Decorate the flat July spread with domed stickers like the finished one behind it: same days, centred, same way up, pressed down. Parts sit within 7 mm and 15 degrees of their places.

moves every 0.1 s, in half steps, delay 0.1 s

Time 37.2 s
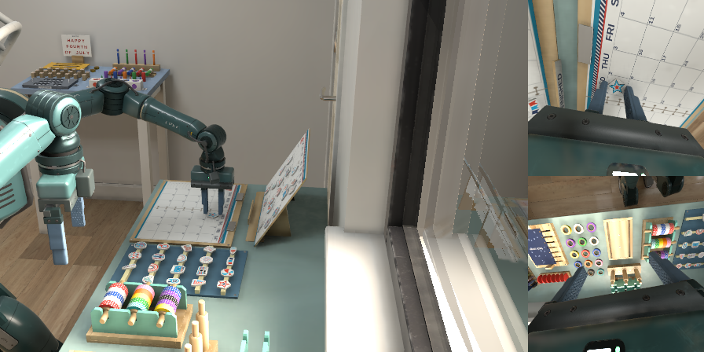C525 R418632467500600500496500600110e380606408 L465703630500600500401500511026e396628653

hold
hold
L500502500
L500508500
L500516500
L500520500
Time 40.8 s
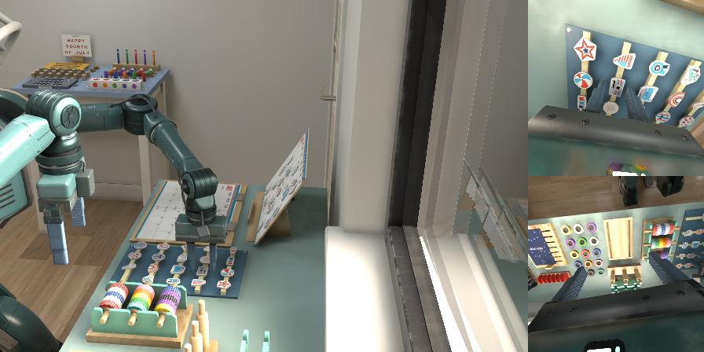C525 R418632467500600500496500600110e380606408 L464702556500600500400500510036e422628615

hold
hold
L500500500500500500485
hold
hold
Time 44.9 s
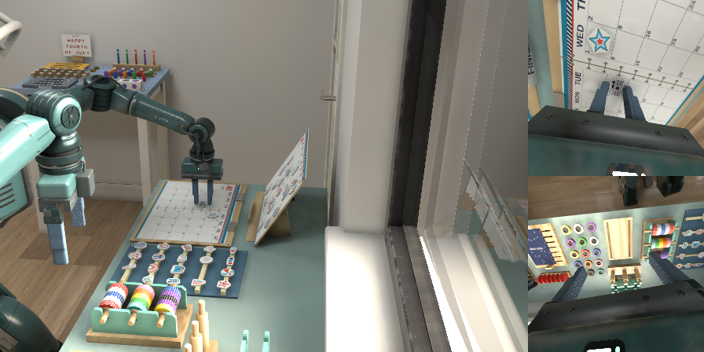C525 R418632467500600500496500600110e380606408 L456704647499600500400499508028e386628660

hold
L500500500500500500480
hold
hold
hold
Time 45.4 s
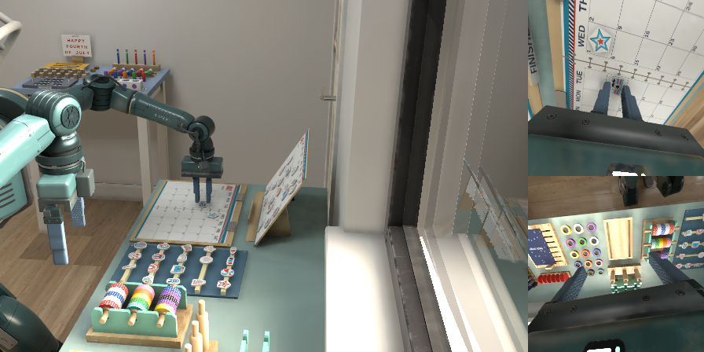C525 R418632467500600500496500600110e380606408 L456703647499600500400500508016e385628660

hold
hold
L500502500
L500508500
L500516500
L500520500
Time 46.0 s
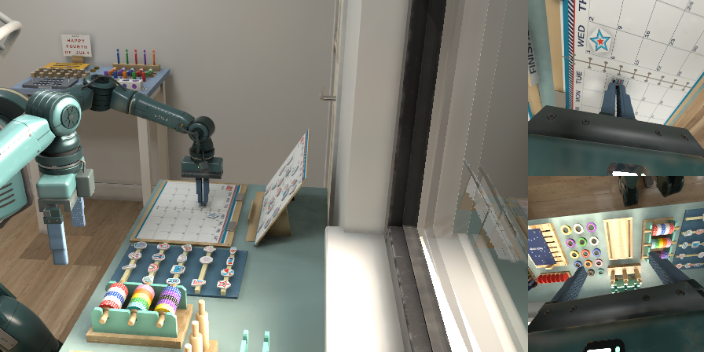C525 R418632467500600500496500600110e380606408 L456704647499600500400500508005e386628660

L500520500
L500522500
L500520500
L500502500
L500484496500500500537
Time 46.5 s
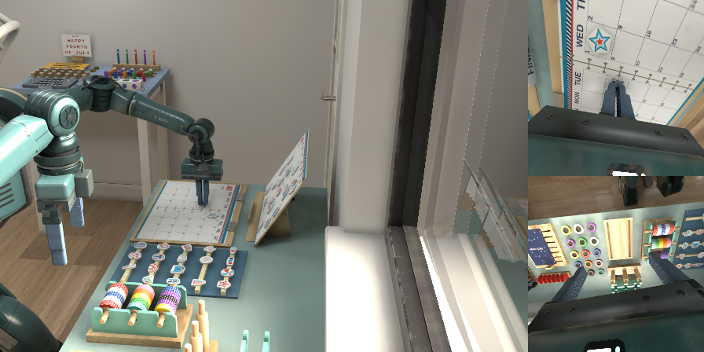C525 R418632467500600500496500600110e380606408 L456705647500600500400500508005e386628660

Re502500501 L502476476e503484499
L502478451
L505484422
L506484403
L507484394500502500500
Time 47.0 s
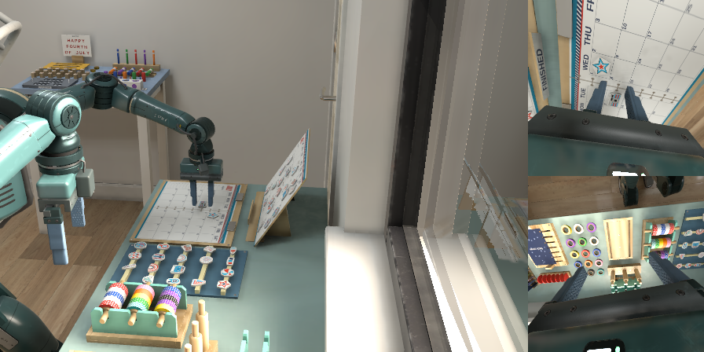C525 R419632467500600500496500600110e380606408 L457700635500600500400500508038e388626658

L506484391
L505488393e545486465
L506490396
L507490394
L505494393
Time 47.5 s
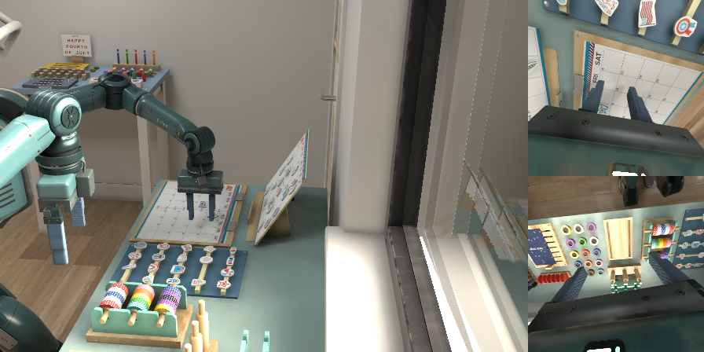C525 R418632467500600500496500600110e381607408 L459696606500600500400500509042e399623650

L505498393
L506500396
L507500394
L507502394
L507506394e542498425
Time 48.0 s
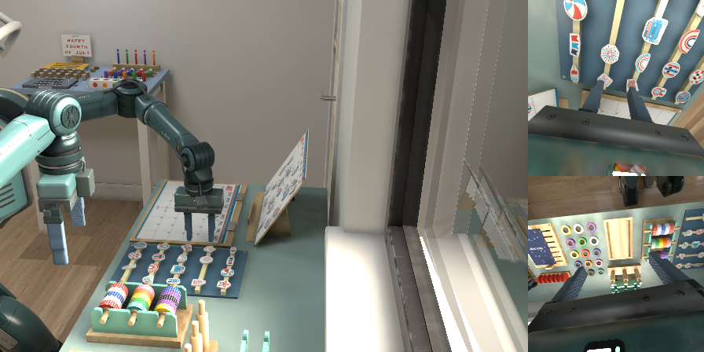C525 R418632467500600500496500600110e381606408 L461696578499600500400499509042e412624635

L507508394
L507508394
L505508397500502500500
L505508413
L504506436
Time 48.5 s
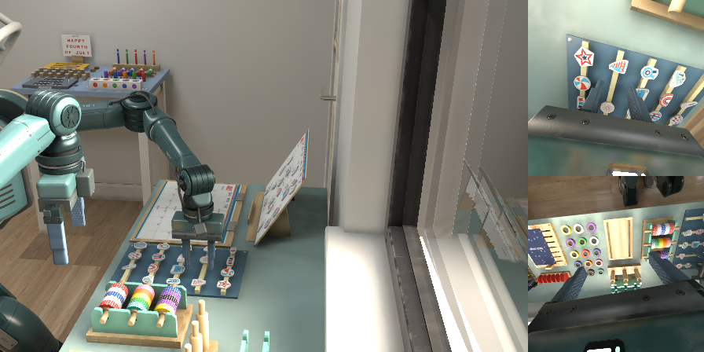C525 R418632467500600500496500600110e381607408 L462698550499600501400499509042e422625613

L502504464
hold
hold
hold
hold
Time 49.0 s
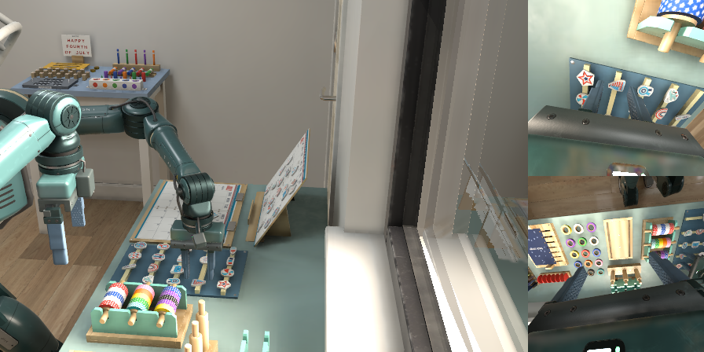C525 R418632467500600500496500600110e381607408 L462699543499600500400499509042e424627605

hold
L501500503
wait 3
L498514499
L498526499
L498524499
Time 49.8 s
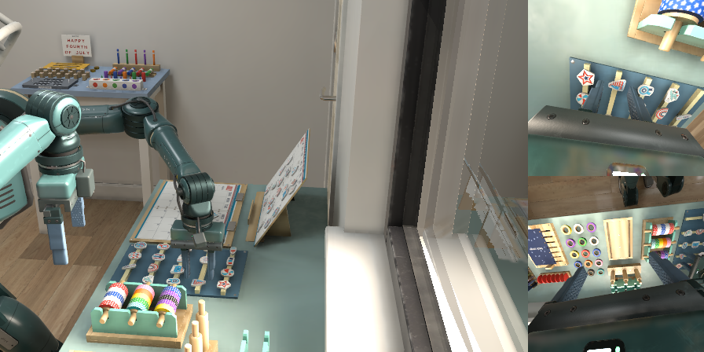C525 R418632467500600500496500600110e381607408 L462699544499600500400499509042e424627605

L500512500
hold
hold
L500500500500500500485
hold
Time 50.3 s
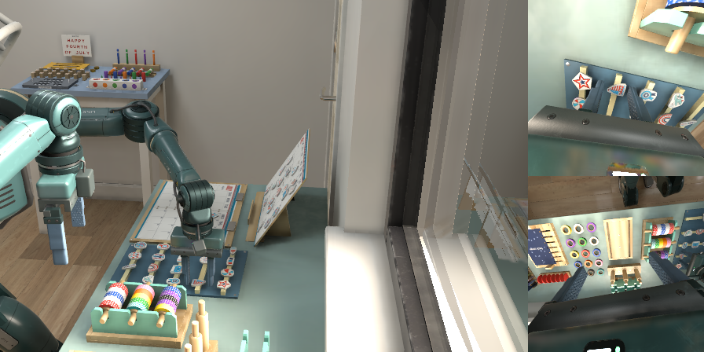C525 R418632467500600500496500600110e381607408 L462703544499600500400499509042e424629605

hold
hold
L500498500
L500488500500500500496
L501478503
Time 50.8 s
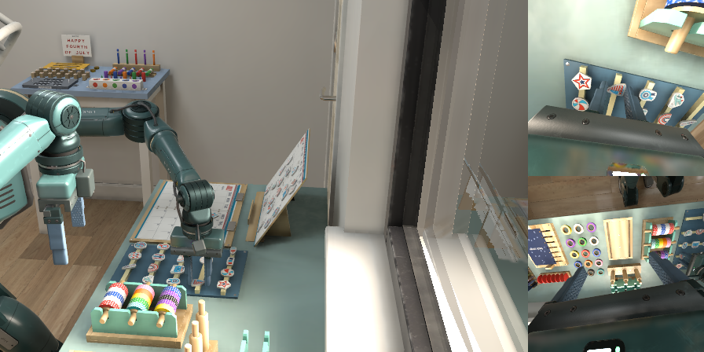C525 R418632467500600500496500600110e381607408 L462703544499600500400499509030e424629605

L498482524
L495490550
L491492577
L490492595
L488492603
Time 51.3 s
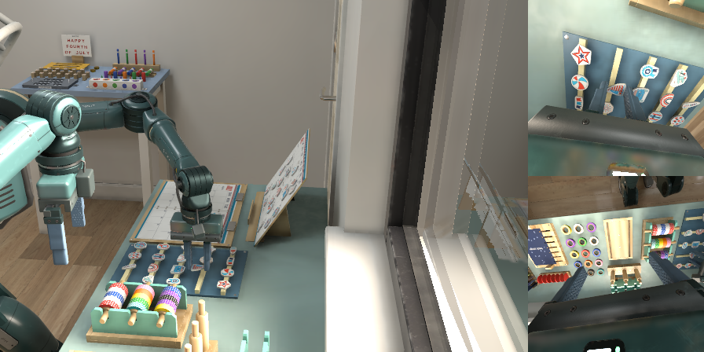C525 R418632467500600500496500600110e381607408 L461699556500600500400500509029e422626614

L487492605500500500500
L489492606e455484580
Re500496500 L489494606
L488494603
L490496604
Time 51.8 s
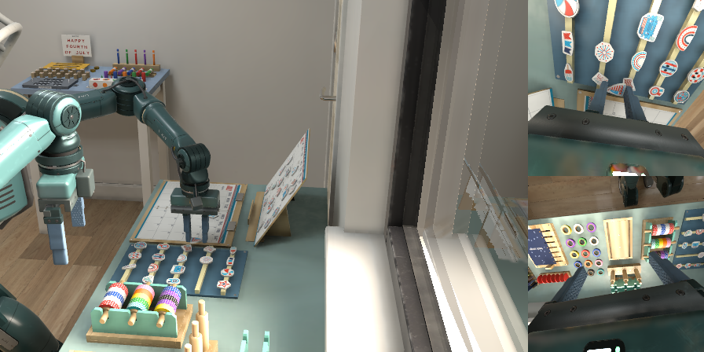C525 R419632467500600500496500600110e381607408 L458697584500600500400500510029e411623636

L489500606
L490500604
L490502604
L490504604
L489504606
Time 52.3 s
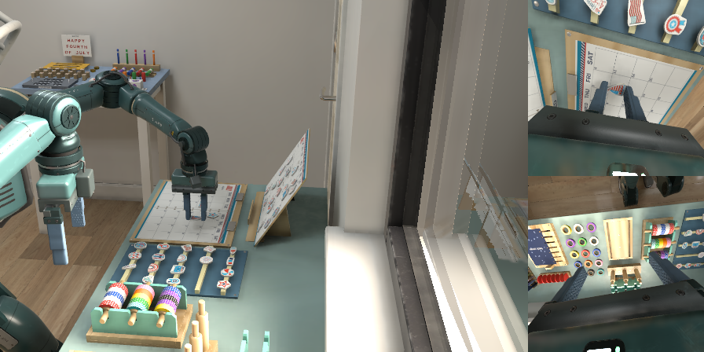C525 R418632467500600500496500600110e380606408 L455697612500600500400500510029e396623652

L488506603
L489508606
L490510604
L490510604
L490510604
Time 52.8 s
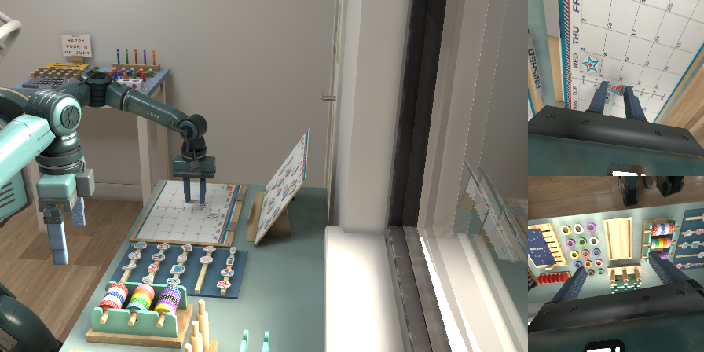C525 R418632467500600500496500600110e380606408 L452699640500600500400500510029e383625661

L490512604
L489512602
L491510586
L494508563
L497506535
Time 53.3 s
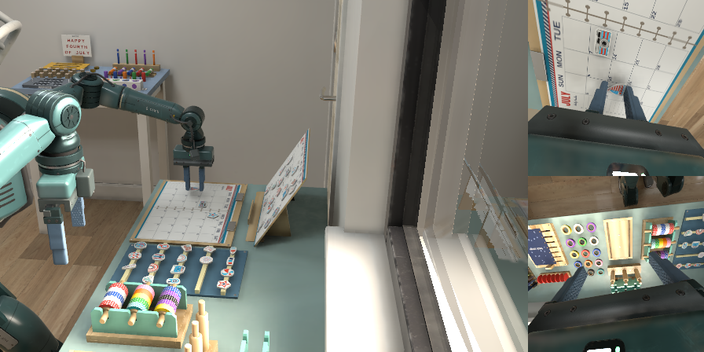C525 R418632467500600500496500600110e380606408 L449701665500600500400500509029e376627664

hold
hold
hold
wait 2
L502498497
hold
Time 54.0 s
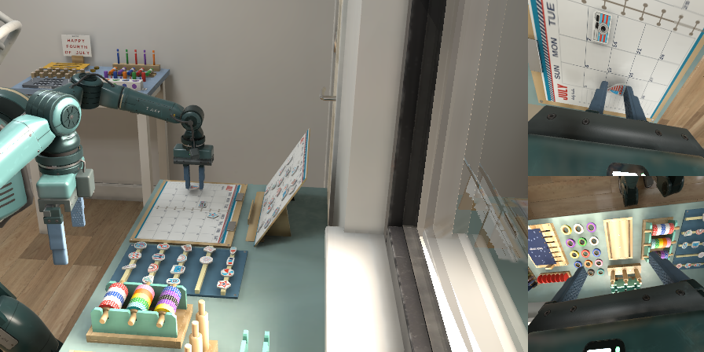C525 R418632467500600500496500600110e380606408 L449702668500600500400500509029e376628664

hold
hold
L501510503e507496499
L501520503
L499520502
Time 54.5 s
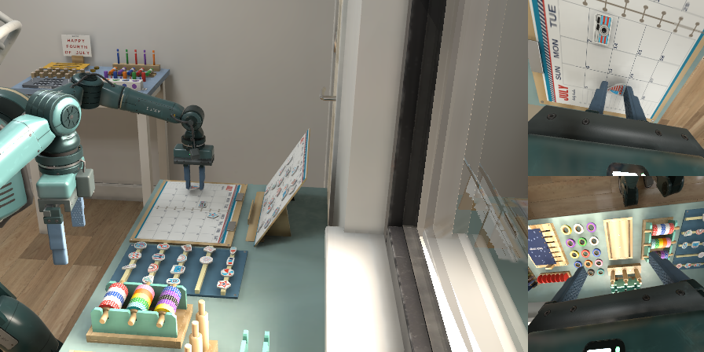C525 R418632467500600500496500600110e380606408 L449702668500600500400500509029e376628664

L497514501499498502510
L500506500499498502505
L500502500500500500500
hold
L500498500
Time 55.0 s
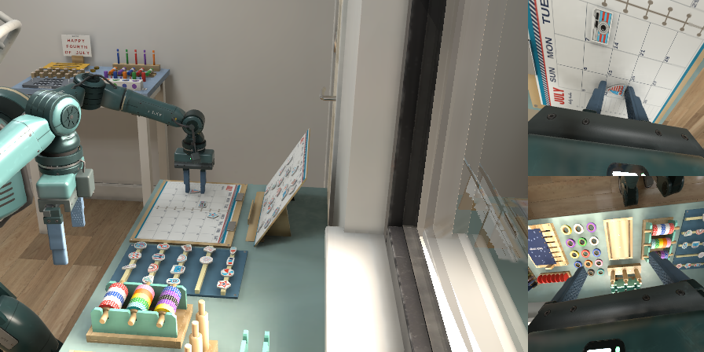C525 R418632467500600500496500600110e380606408 L449705668500600500400500509034e377628664

L500490500
L500482500
L500486500
hold
hold
